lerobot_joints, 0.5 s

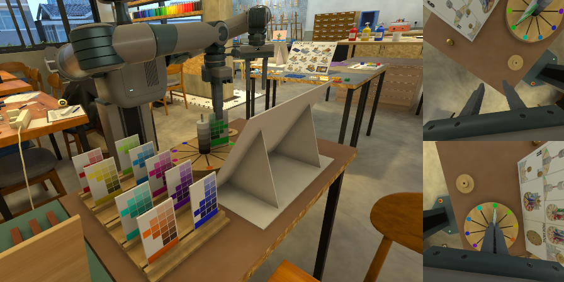R joints 99 13 -89 101 -81 91 16, 539 29 151, 0 0 -100, 95 -32 0, 3. L joints 121 56 -110 120 -73 87 14, 503 304 190, 0 0 -100, -72 -70 0, 52. Torso joints 618. Base. Camera 1090 -546 431, -65 63 -43, 71 70 -6
{"right_j1.pos": 99.1, "right_j2.pos": 13.4, "right_j3.pos": -89.2, "right_j4.pos": 101.2, "right_j5.pos": -81.3, "right_j6.pos": 91.0, "right_j7.pos": 16.5, "right_grip.pos": 2, "left_j1.pos": 120.8, "left_j2.pos": 56.2, "left_j3.pos": -110.2, "left_j4.pos": 119.6, "left_j5.pos": -72.8, "left_j6.pos": 87.1, "left_j7.pos": 14.2, "left_grip.pos": 41, "t1.pos": 617.9, "forward.pos": 0.0, "left.pos": 0.0, "turn_left.pos": 0.0}

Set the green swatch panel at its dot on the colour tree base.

{"right_j1.pos": 98.5, "right_j2.pos": 13.4, "right_j3.pos": -89.6, "right_j4.pos": 101.4, "right_j5.pos": -81.9, "right_j6.pos": 90.6, "right_j7.pos": 16.6, "right_grip.pos": 0, "left_j1.pos": 120.8, "left_j2.pos": 56.2, "left_j3.pos": -110.2, "left_j4.pos": 119.6, "left_j5.pos": -72.8, "left_j6.pos": 87.1, "left_j7.pos": 14.2, "left_grip.pos": 41, "t1.pos": 617.9, "forward.pos": 0.0, "left.pos": -0.1, "turn_left.pos": 0.0}
